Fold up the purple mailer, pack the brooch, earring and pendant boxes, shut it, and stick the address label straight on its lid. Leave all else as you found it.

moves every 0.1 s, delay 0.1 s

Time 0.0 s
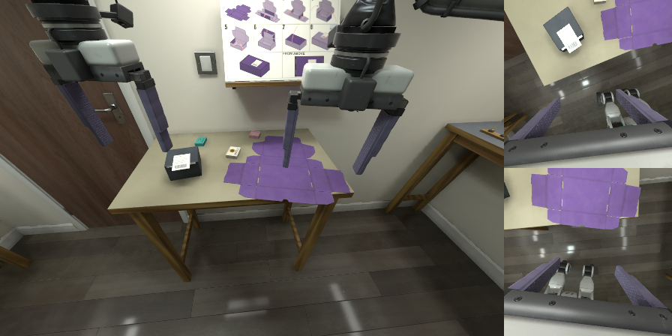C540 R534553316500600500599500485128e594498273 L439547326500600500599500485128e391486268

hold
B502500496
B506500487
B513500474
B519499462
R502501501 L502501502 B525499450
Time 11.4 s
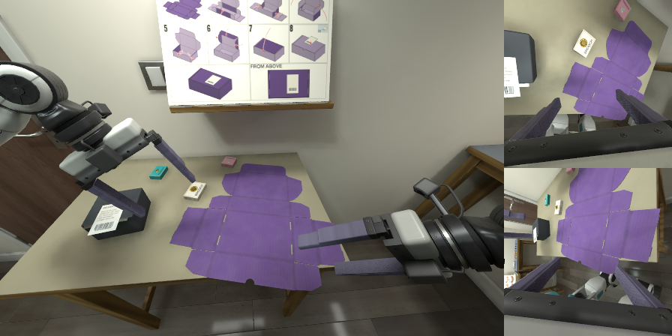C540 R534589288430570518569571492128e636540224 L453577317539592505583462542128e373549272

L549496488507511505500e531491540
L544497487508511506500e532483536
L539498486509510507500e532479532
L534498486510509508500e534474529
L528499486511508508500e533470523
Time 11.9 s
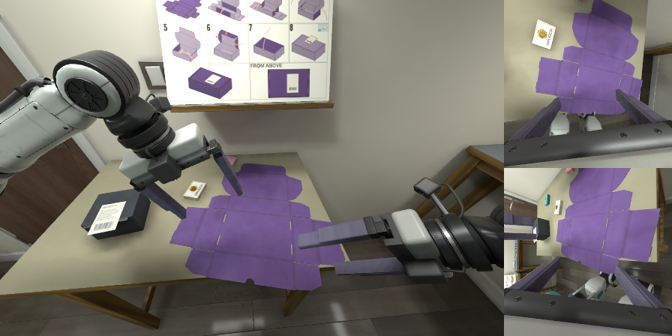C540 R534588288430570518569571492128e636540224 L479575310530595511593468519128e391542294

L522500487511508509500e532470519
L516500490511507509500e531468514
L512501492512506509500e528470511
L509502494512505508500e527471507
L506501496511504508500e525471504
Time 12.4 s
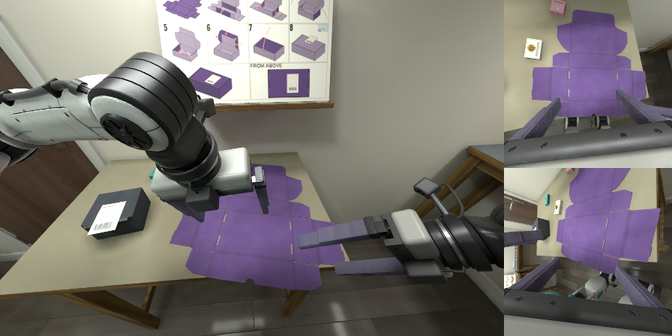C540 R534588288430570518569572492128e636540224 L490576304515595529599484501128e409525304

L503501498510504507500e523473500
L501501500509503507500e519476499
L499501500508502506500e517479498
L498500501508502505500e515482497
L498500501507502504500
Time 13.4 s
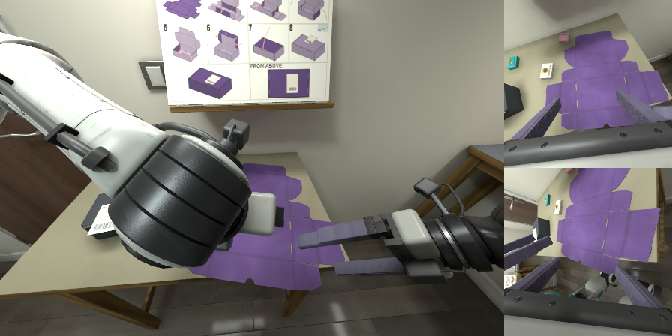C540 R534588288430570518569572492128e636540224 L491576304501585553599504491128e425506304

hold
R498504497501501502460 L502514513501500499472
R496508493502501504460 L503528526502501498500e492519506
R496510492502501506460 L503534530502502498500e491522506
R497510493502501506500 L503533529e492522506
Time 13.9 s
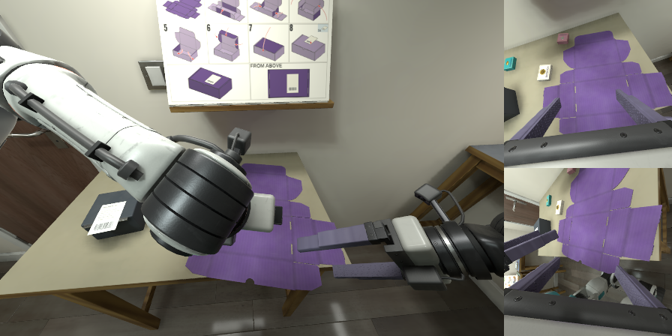C540 R533590286429567520567574492128e636540222 L492582310502584554599504491128e424510305

R497511492501501506500 L504532529502501498500e494522505
R496510492501500507460 L503532528502501497500
R496510492501500507460 L503530525
R496510492502501506460 L503529521501501498500
R497510492502501506460 L502528514
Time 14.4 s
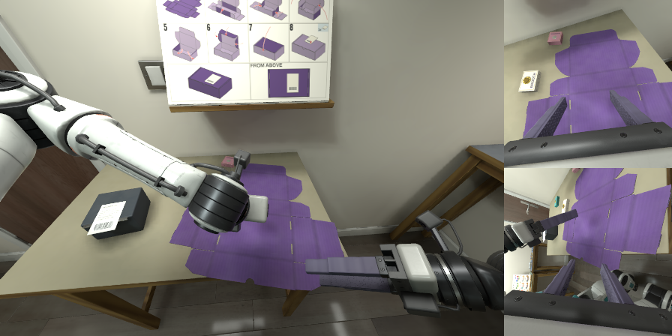C540 R531595282421557522557582494049e637541215 L493599325505583556599501489100e421522308

R496509492502501506470 L500527508501501499500e503515502
R496510493502502505500 L500520503
R497510492503502505500 L501513500
R497510492503502504500 L500506500
R497510493503503504500 L501506500
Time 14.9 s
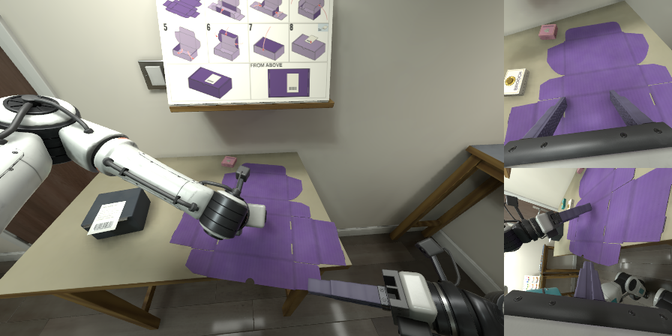C540 R529601278416547527548588496000e636541211 L494611329507582557599500488100e421529309

R497510494502503503500 L507506501
R498511494502503502500 L513506503
R498512496502503501500 L517506504
R499514497501504500500 L518506504
R499515498501504498500 L518506504499500500500
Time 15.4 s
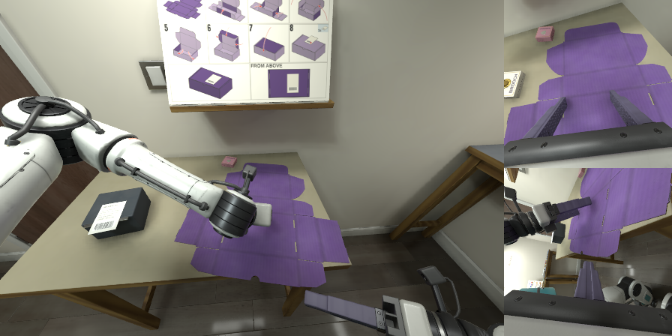C540 R528607274416541534543590497000e636543211 L498611331507581558599500488100e425530310

R500514499501503497500 L517506503
R501509500500501498500 L511506502
hold
hold
hold
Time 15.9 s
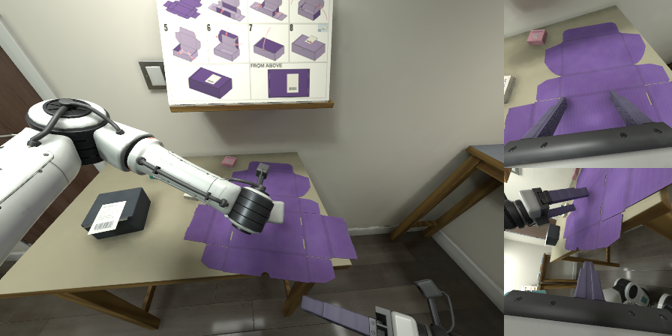C540 R527612274418543538545589496000e636545212 L504611332507581558599500488100e431531311

R494508507500501499500 L501507500
R488515515500502497500 L501508500499500500500
R486517518499501497500 L501509500499499500500
R489517517499501497500e495506542 L500510500
R494513514500501498500e496504528
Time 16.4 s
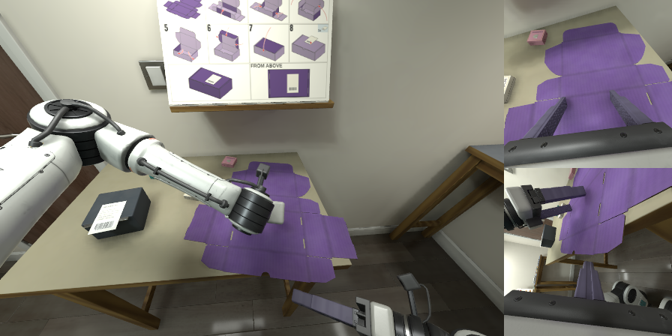C540 R523617279420546539548588495000e635549223 L504611332507581558599500488100e431531311

R499505513e498502512
R501498507
R501490503
R501484502
R501481504
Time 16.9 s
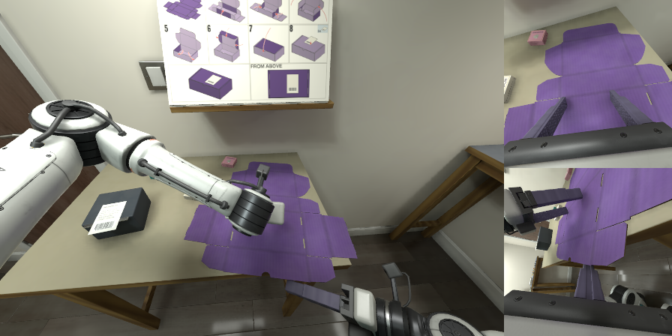C540 R522618284421547540550587495000e634549231 L504611332507581559599500489100e431531312

R500479508
R500479511
R501480516
R501481520
R502486521
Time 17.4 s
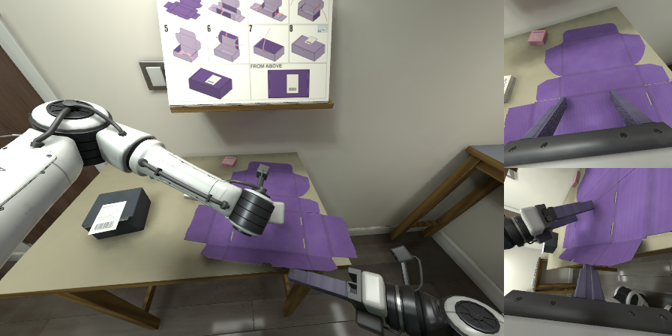C540 R522608287421547540550587495000e635538234 L504611332507581559599500489100e432531312

R503490519
R504492517
R504492517 L500511499
R504494519
R503498522
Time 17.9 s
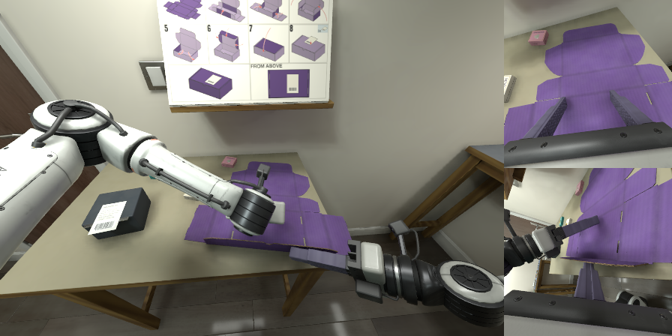C540 R524602296421548539550587495000e633532238 L504611332506581559599500490100e432531312

R504503523500501498500 L499510498504501500500e505503501
R506506521499500497500e495494514 L499510498512501499500
R506507516500500497500e497497509 L499510497515501499500
R504507511500501497500e499499506 L499510497514501499500
R502504506 L499510497513501499500
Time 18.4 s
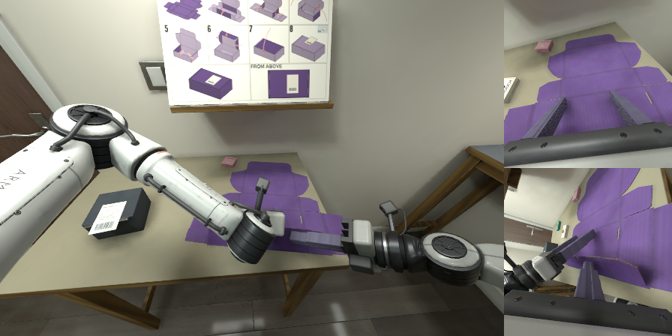C540 R526603306423550539553585495000e631530244 L504611332508568573599500490100e437534312

R503501502 L499510496512500499500
R512492497 L499511497506500500500
R520482491502499499500e511501463 L499511497500501501500
R523477494509492495500
R525479502517484490500e509518465
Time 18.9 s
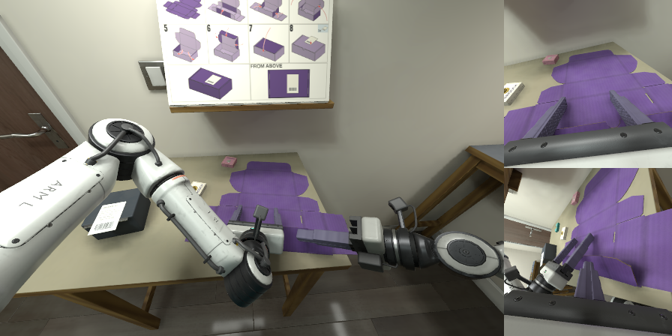C540 R531599305424551540554584496000e634530236 L504610332509552585599500490100e444539312

R522484509523478487500e505516481
R518488513525476486500e501506498
R514490516526476486500
R513491518527476486500
R513492521527476485500
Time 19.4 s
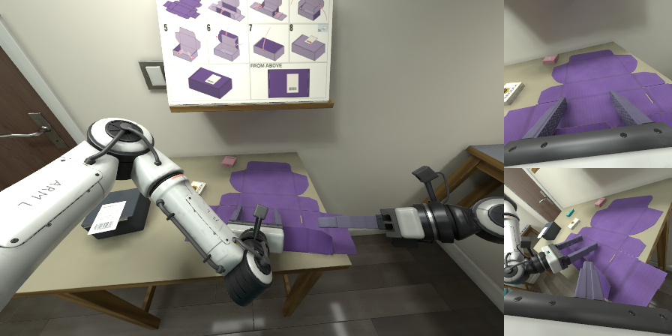C540 R542590310422555532563560550000e636535229 L504610332509552585599500490100e444539312

R512493527526476485500
R509496539525479486500
R506500551522483488500e487497541
R500504559514491492500e482496546
R494507561506499496500
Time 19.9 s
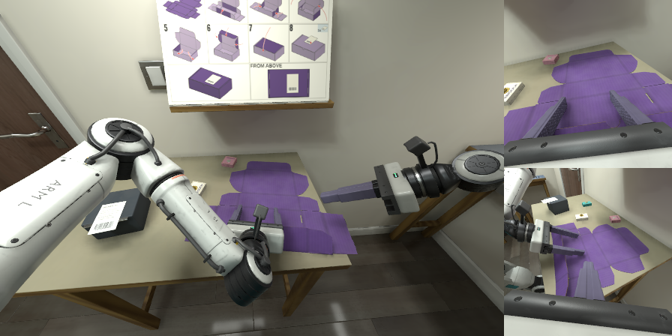C540 R547587328425561527542511590000e631535244 L504610332509552585599500490100e444539312

R492511558502503499500
R493514553500504500500
R494519546500504500500e474510534
R494523540
R495526535
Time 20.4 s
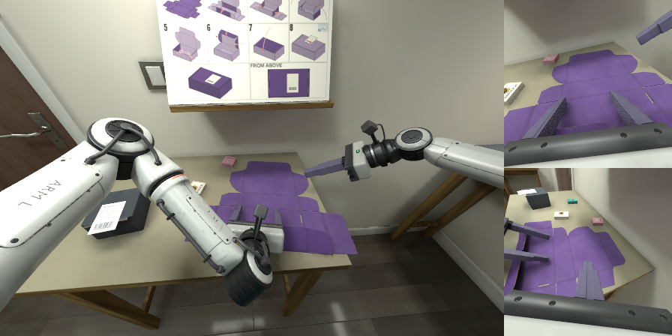C540 R544594357427561531543506590000e617539267 L504610332509552585599500490100e444539312

R496526530e475523520
R498517519e484518511
R500507507e495506503
hold
hold
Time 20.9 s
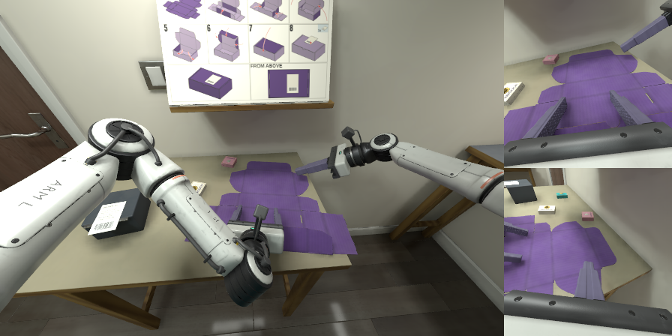C540 R542603370427561532544505590000e607547277 L504610332509552585600500490100e444539312

hold
hold
R501501501
hold
hold
R500501501
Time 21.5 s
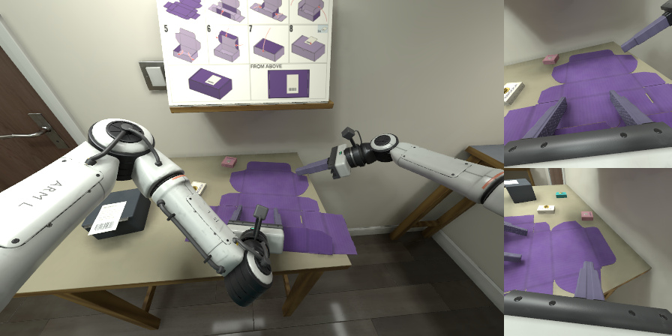C540 R542603370428561532544505590000e607547276 L504610332509552585600500490100e444539312

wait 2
R500501501500500500540
R500501501500500500540
R500501500500500500540
R500501500500500500540
R500501501500500500540
R500501501499500500540
R500500501499500500540
R500500501500500500526
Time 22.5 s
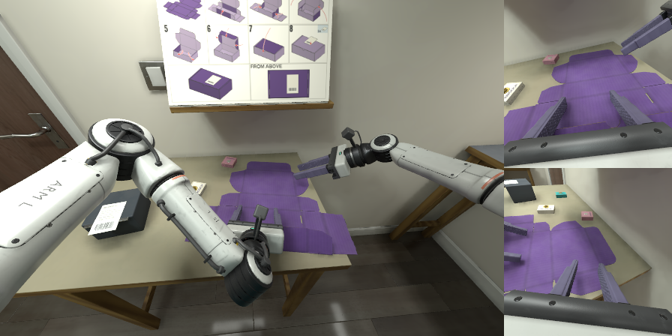C540 R542603370428561532544505590054e607547277 L504610332509552585600500490100e444539312

hold
hold
R500504501
R499510502500499500500
R497514504500498500500
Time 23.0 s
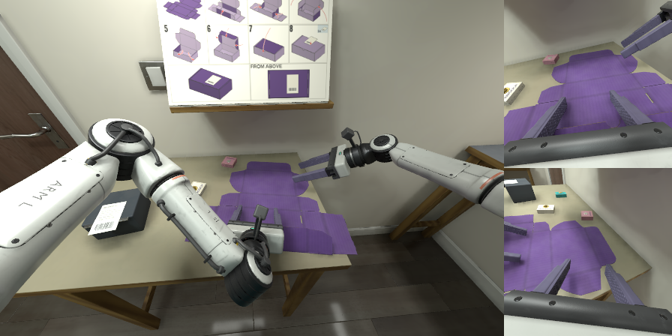C540 R542604370428561532544505590080e607547277 L504610332509552585600500490100e444539312

R497515504500497500500
R498513503
R499511500
R500507498
R500504494
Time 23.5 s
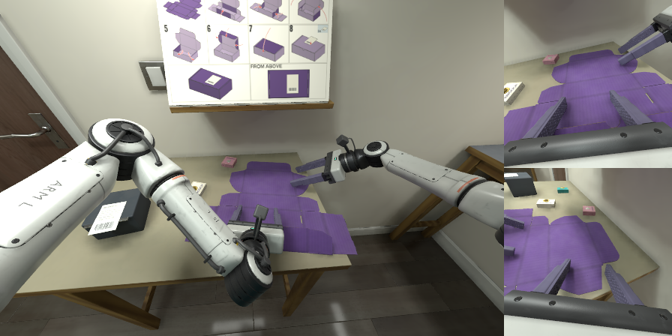C540 R541610371427561530541505591081e602552279 L504610332509552585600500490100e444539312

R500504493
R500503495
R500501496497500500500
R500498497496500501500
R500495497494500502500
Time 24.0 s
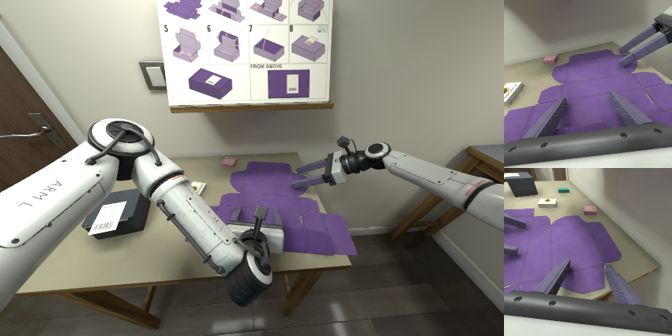C540 R541610369427561530541506591081e605552277 L504610332509552585599500490100e444539312

R499491498492499504500
R499488497491499505500
R499485496491500507500e494503504
R499482494490501509500e496505503
R498480492489501511500e497505501
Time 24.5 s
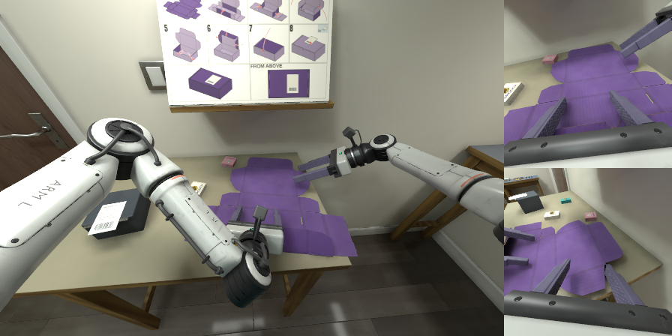C540 R542603368422558522541521589082e602551279 L504610332510552585599500489100e444539312

R498477489488499512500e494505503
R498476484487496513500e490506505
R497472481489494515500e492507502
R498467479493494517500e500510497
R502465478498494515500e510509490
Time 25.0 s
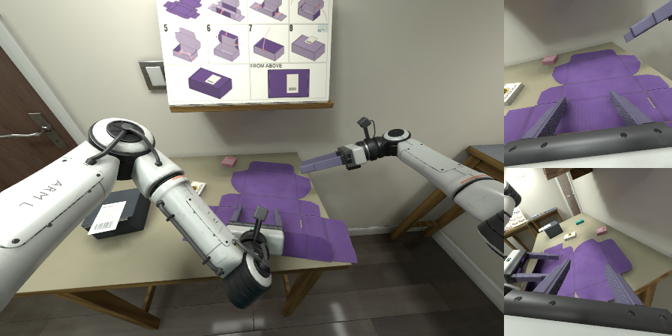C540 R542589361409541510530546584080e600554281 L505610332510551585599500489100e444539312

R501467472503493511500
R496473467509492504500
R492482462516490495500
R487492460520489488500
R481503461520489483500
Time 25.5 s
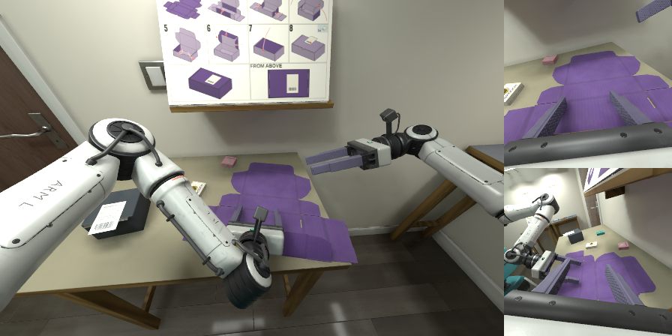C540 R540575343406535501514533594080e612557270 L505610332510551585599500489100e444539312

R479516466517490481500e516489485
R483529474511493481500e511490489
R490528484506497486500
R496514494
R499504499
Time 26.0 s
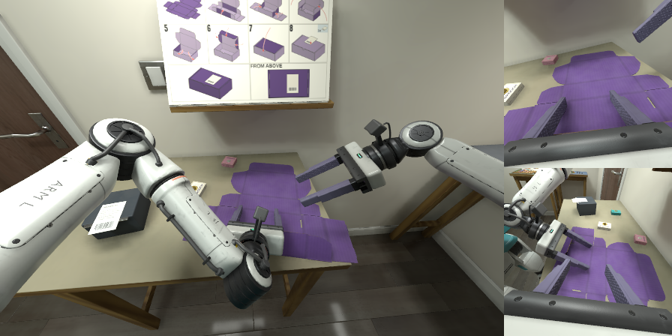C540 R532585329421561502508507599080e620552262 L505610332510551585599500489100e444539312

hold
hold
R513507527500512499500
R525513552501523499500
R527516558501525500500
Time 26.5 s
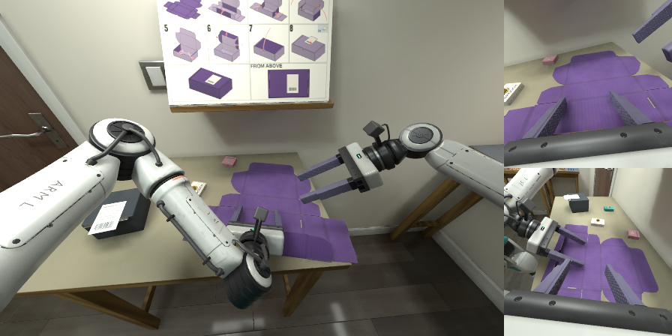C540 R536587336422562511520506598080e620553262 L505610332510551585599500489100e444539312

R522518555501521500500e494503507
R513522547501514500500e488504514
R505525540501508500500
R500527532
R498528526
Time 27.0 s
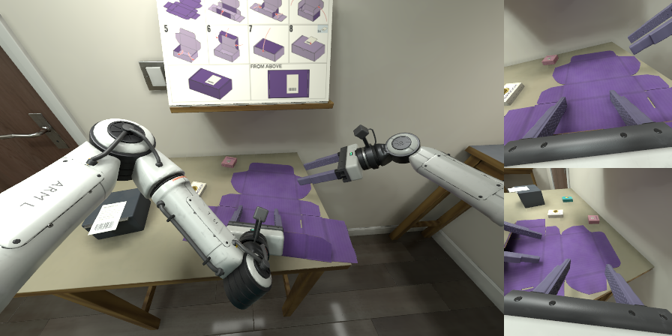C540 R543598361428561533545505589080e615556267 L505610332510551585599500489100e444539312

R498528516500501499500
R498527507
R500520502
R500511499
R499505496
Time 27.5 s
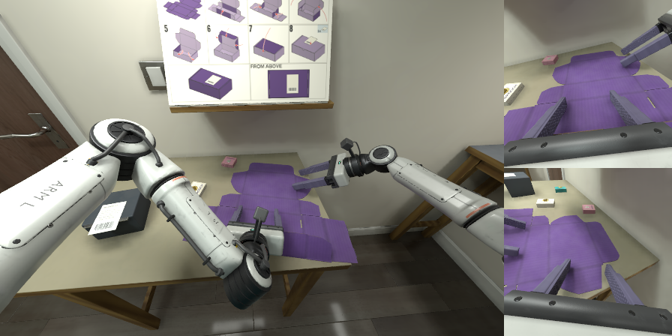C540 R542610367428561533546505589080e607562272 L505610332510551585599500489100e444539312

R499504493
R499503493
R499502496
R499500497497500501500
R499497497495500502500
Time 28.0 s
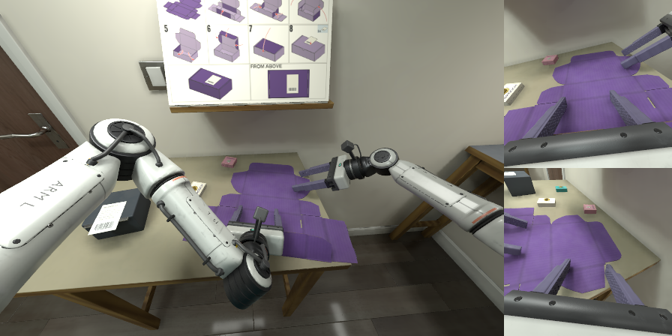C540 R542610365429561534546504589081e609563270 L505610332510551585599500489100e444539312

R499493497493499504500
R499489497491499505500
R498486496491500507500
R498483495491500508500e498494505
R498480493490500510500e499494504
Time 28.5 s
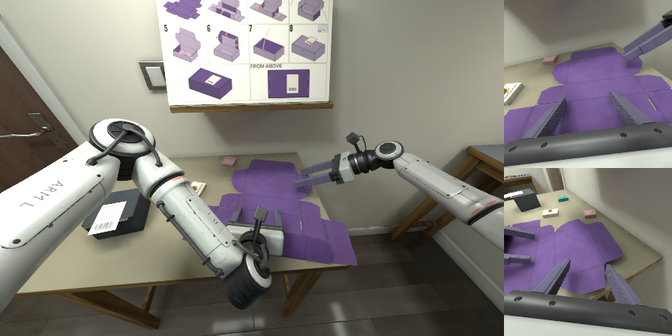C540 R543605364424559527546519587081e608561272 L505610332510551585599500489100e444539312

R497477491489500512500e500496502
R497476486488498513500
R497477484488496513500
R496485489492496509500
R496495495
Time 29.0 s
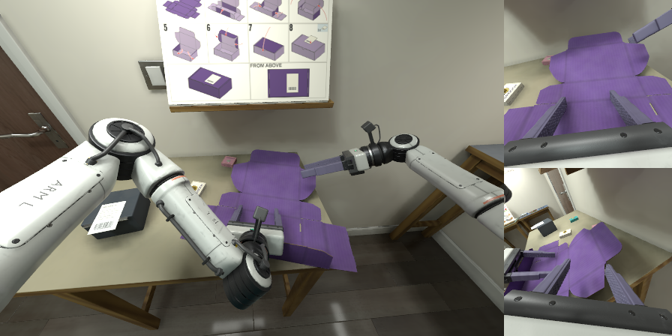C540 R544592359413546517539543582081e608559273 L505610332510551585599500489100e444539312

R497499498
hold
R500497497499499502500
R502483486499501508500
R504469473500502513500
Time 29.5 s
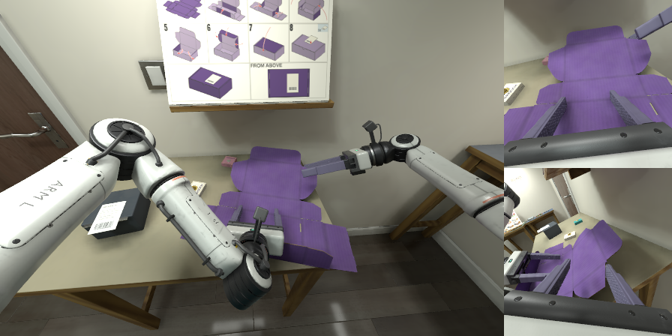C540 R543590357411543515536546581081e607559273 L505610332510551585599500489100e444539312

R502466466503498512500
R496471465507494508500e520500475
R489480463512491498500
R485487460518489489500
R479497462519488483500
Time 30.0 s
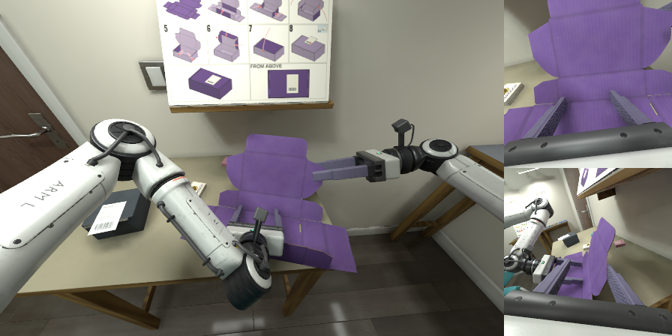C540 R541576338406533513525537590081e620560258 L505610332510551585599500489100e444540312

R475509466516489480500
R477523472511492480500
R483532479507495482500e503491500
R492523490503498489500
R498510497
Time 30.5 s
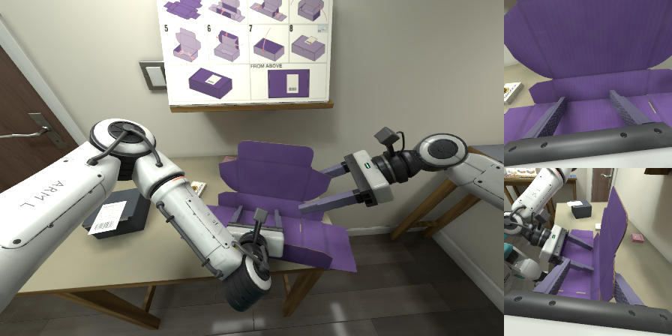C540 R530584322421560511519506598081e625554253 L505610331510551585599500488100e444539312

R500503500
hold
R500501500498499500460
R500501501498499500460
R499501501499500500460
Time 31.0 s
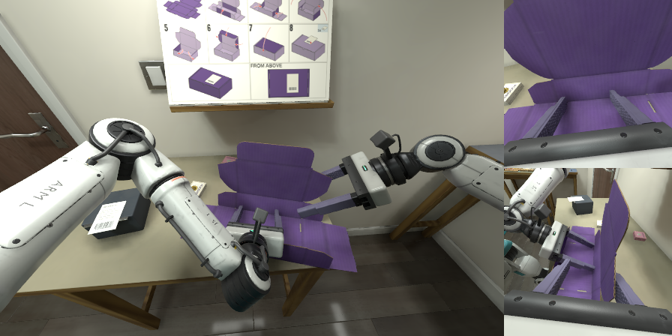C540 R530585322422561511518506598081e625553253 L505610331511551585599500488100e444539312

R499502500499500500460
R499502500499500501478
R500501501
R500502502
R501505507498499500500
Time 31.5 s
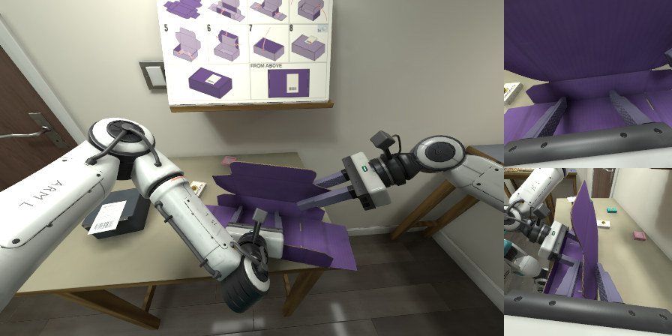C540 R530585322422561511519506598036e625554253 L505610330511551585599500487100e444539312

R502509512497499500500
R502512516496500501500
R502515515495500501500
R501522508492500501500
R500531500488500502500
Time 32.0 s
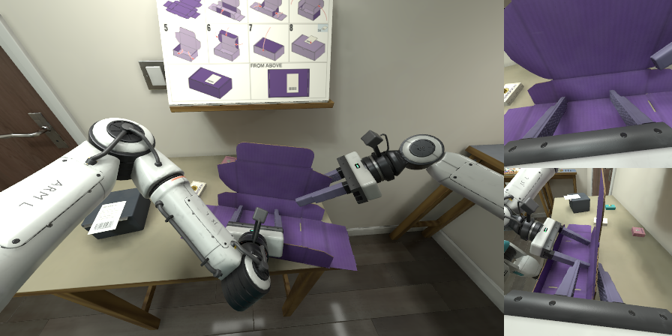C540 R531589328421561508518511598036e622556258 L505610331511551585599500488100e444539312

R499536494486500503500
R498535492487500502500
R498522494
R499509498
hold
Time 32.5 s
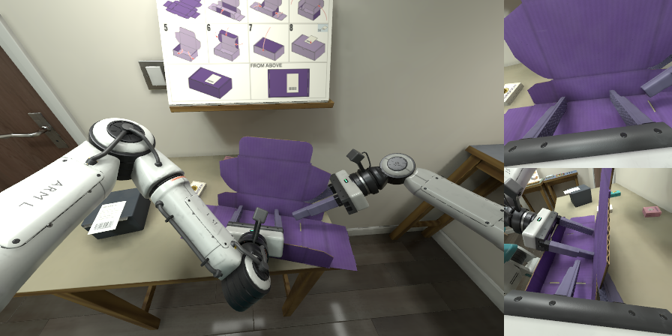C540 R531603326419559498518528594037e618562260 L505610331511551585599500488100e444539312

hold
R500502500499499501464 L497507501496498500460e499498500
L497503501496499500460
R500502504500500500500 L499502501497499500460
R501502508e497497505 L499502501
